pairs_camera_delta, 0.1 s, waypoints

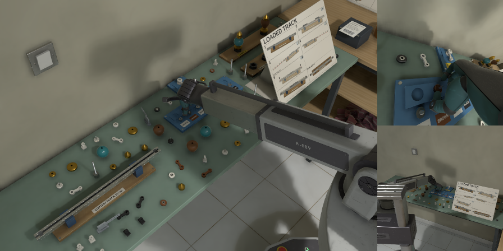R -15 -69 1660, 1 67 74, -3 -74 67, 13, tips 18 25 105, 17 72 105, 7 34 81, -8 30 73, -18 31 65. Base. Camera 1203, 0 -67 -74

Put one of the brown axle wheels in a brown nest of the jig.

position x=+0 y=-9 z=-14 rotation rx=-0.1 ry=-0.3 rz=+0.2 grip=-3 thumb thumb_x=+0 thumb_y=+3 thumb_z=-1 index index_x=+0 index_y=-2 index_z=+0 middle middle_x=+0 middle_y=+1 middle_z=+2 ring ring_x=+0 ring_y=+0 ring_z=+2 little little_x=+1 little_y=+1 little_z=+2 | base forward=+0 left=+0 turn_left=+0.0
